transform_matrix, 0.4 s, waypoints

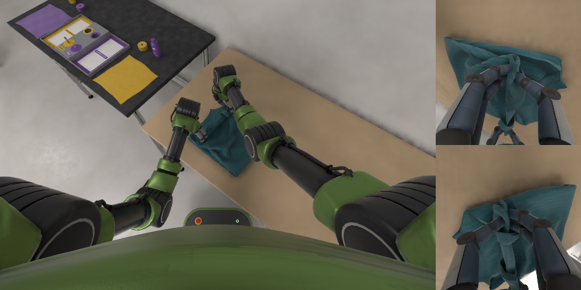R 649 -57 65, -20 -36 -91, -61 -68 40, 3, tips 0 -13 144, 12 6 147, -12 7 147. L 488 75 65, -20 -36 -91, 61 68 -40, 0, tips 0 14 143, 12 -4 146, -12 -1 146. Base. Head 0 66. Camera 94 1 879, 40 0 -91, 0 -100 0
right matrix: 0.768 -0.609 -0.200 0.649 -0.636 -0.685 -0.357 -0.057 0.081 0.401 -0.913 0.065; gripper: 0.003; thumb: 0.000 -0.013 0.144; index: 0.012 0.006 0.147; middle: -0.012 0.007 0.147
left matrix: -0.768 0.609 -0.199 0.488 0.635 0.684 -0.360 0.075 -0.083 -0.402 -0.912 0.065; gripper: 0.000; thumb: 0.000 0.014 0.143; index: 0.012 -0.004 0.146; middle: -0.012 -0.001 0.146
base: 0.000 0.000 0.000
head: 0.001 1.152

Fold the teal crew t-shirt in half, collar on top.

right matrix: 0.770 -0.594 -0.235 0.652 -0.636 -0.683 -0.359 -0.052 0.053 0.426 -0.903 0.048; gripper: 0.000; thumb: 0.000 0.008 0.133; index: 0.012 -0.014 0.137; middle: -0.012 -0.011 0.137
left matrix: -0.769 0.595 -0.234 0.492 0.637 0.683 -0.358 0.080 -0.053 -0.425 -0.904 0.048; thumb: 0.000 -0.006 0.134; index: 0.012 0.013 0.137; middle: -0.012 0.016 0.136
